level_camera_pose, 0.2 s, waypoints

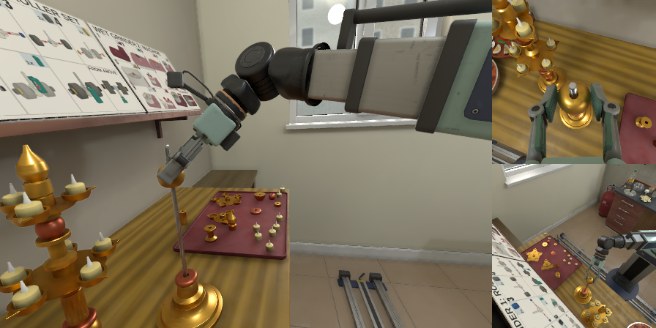R -137 99 372, -73 67 -13, -17 0 98, 46. Camera 403, -1 25 97, 100 6 0
R466525343427567487483500598046

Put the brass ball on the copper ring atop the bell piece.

R466538343427567487483500599036
